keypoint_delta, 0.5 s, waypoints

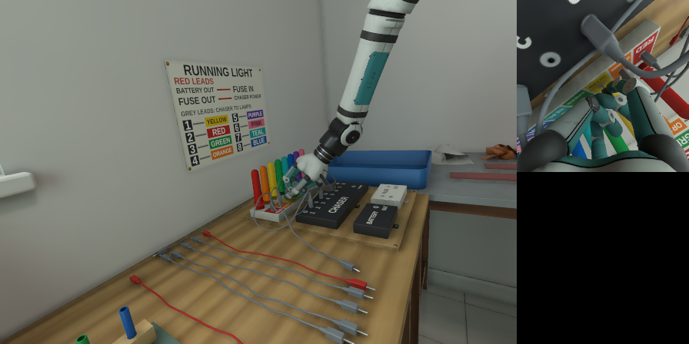R 64 268 735, -66 72 20, -60 -67 43, 18, tips 0 29 99, 18 -1 146, 6 -9 116, -5 -10 115, -5 1 138. Base. Camera 319, -3 24 97, 99 13 0

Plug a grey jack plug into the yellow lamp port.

R500504501503504496498498500t500499501i491498497m489498490r511499490l507499496 B500500500
